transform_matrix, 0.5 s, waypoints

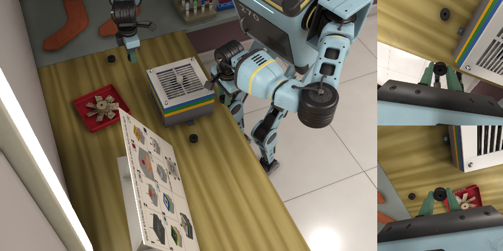R 498 -254 145, 0 -1 -100, 33 94 -1, 30. L 376 108 139, 0 -1 -100, -16 -99 1, 30. Base. Camera 1068 720 1240, -39 -44 -81, -76 65 0
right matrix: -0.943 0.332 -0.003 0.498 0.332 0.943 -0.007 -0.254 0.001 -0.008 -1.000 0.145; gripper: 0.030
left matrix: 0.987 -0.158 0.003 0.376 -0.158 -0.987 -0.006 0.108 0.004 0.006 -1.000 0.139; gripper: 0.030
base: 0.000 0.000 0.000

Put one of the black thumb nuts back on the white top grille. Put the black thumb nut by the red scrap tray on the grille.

right matrix: -0.875 -0.485 0.000 0.480 -0.485 0.875 -0.009 -0.179 0.005 -0.008 -1.000 0.188; gripper: 0.001
left matrix: 0.694 0.720 -0.005 0.380 0.720 -0.694 -0.006 0.051 -0.008 0.001 -1.000 0.187; gripper: 0.000
